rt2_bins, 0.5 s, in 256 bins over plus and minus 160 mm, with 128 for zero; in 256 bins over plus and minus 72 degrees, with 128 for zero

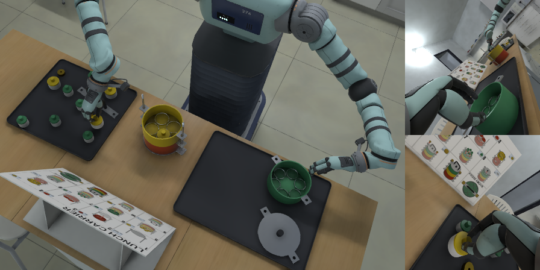R 631 -291 68, 0 0 -100, 98 -22 0, 2, tips 13 29 104, 13 51 105, 6 37 59. L 507 441 91, 27 -43 -86, -46 73 -51, 27, tips 13 -20 104, 18 -59 105, 4 -59 105. Base. Camera 1118 222 1125, -48 -13 -87, -40 91 8

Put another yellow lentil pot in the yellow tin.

0 119 167 194 128 128 128 255 128 128 128 128 128 128 128 128 126 128 128 128 128 128 128 170 128 128 128 128 128 128 128 128 128 128 128 128
